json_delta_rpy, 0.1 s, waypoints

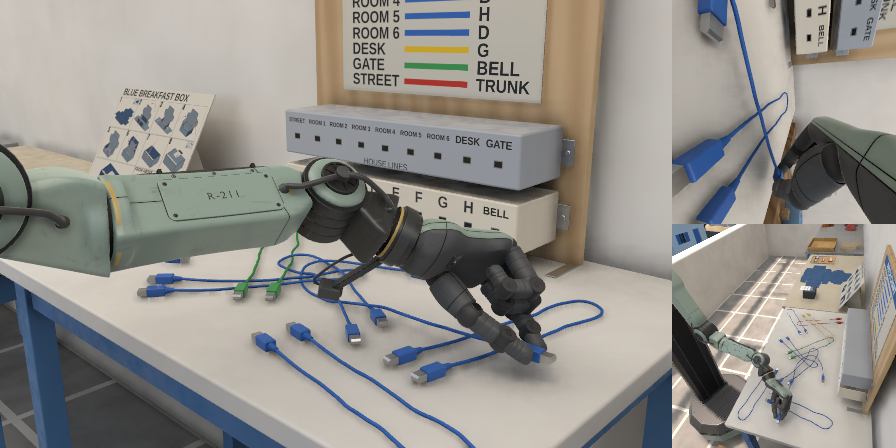R 754 -45 37, 29 -71 -64, 95 32 7, 1, tips 18 41 149, 22 69 151, 8 54 76, -14 52 67. Base. Camera 283 -580 366, 41 87 -27, 90 -43 -2

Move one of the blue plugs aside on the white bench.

{"arm": {"position": {"x": 1.0, "y": -2.7, "z": -20.0}, "rotation": {"roll": -0.2, "pitch": -0.1, "yaw": 1.0}, "grip": 0.00, "thumb": {"thumb_x": 2.0, "thumb_y": 8.0, "thumb_z": -2.0}, "index": {"index_x": 1.0, "index_y": -8.0, "index_z": -2.0}, "middle": {"middle_x": -0.1, "middle_y": -0.8, "middle_z": 0.7}, "ring": {"ring_x": -0.2, "ring_y": -0.8, "ring_z": 0.0}}}
